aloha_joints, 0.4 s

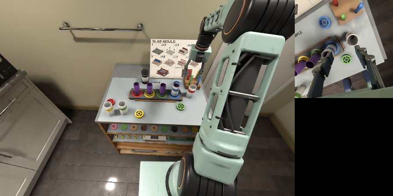R joints 17 34 5 82 -3 64 4, 575 -124 205, 0 0 -100, -25 -97 0, 65. Torso joints 394. Base. Camera -4 136 685, 64 1 -77, 2 -100 0
[0.290, 0.593, 0.095, 1.436, -0.056, 1.113, 0.066, 0.47, 0.394, 0.000, 0.000, 0.000]

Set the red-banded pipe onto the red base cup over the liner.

[0.346, 0.664, 0.087, 1.427, -0.060, 1.053, -0.022, 0.47, 0.394, 0.000, 0.000, 0.000]
